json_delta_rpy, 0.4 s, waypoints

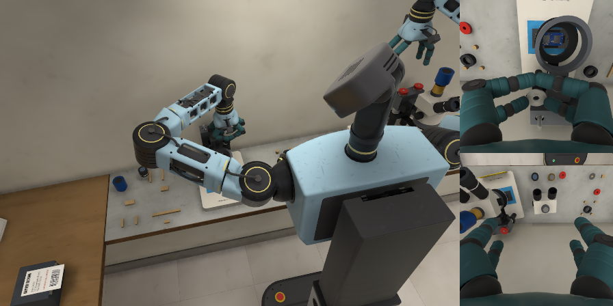R 381 -304 1291, 0 0 -100, 0 100 0, 101, tips 18 -59 131, 19 59 131, -19 59 131, -19 -59 131. L 436 249 1054, 0 -2 -100, 0 100 -2, 0, tips 19 5 107, 19 -6 107, -19 -17 109, -19 17 109. Base. Camera -395 339 1875, 68 -7 -73, -19 -98 -8

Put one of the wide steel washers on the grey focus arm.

{"right": {"thumb": {"thumb_x": 0.6, "thumb_y": -1.6, "thumb_z": -0.4}, "index": {"index_x": 0.0, "index_y": -0.2, "index_z": -0.1}, "middle": {"middle_x": 0.0, "middle_y": 0.0, "middle_z": -0.3}, "ring": {"ring_x": 0.0, "ring_y": 0.0, "ring_z": 0.7}}, "left": {"position": {"x": 54.3, "y": 71.1, "z": 24.0}, "rotation": {"roll": 1.2, "pitch": 0.1, "yaw": 0.0}, "thumb": {"thumb_x": 0.0, "thumb_y": -3.7, "thumb_z": -2.7}, "index": {"index_x": 0.0, "index_y": 6.5, "index_z": -4.6}, "middle": {"middle_x": 0.0, "middle_y": 9.9, "middle_z": -5.9}, "ring": {"ring_x": 0.0, "ring_y": -10.0, "ring_z": -6.0}}, "base": {"forward": 0.0, "left": -0.2, "turn_left": 0.0}}
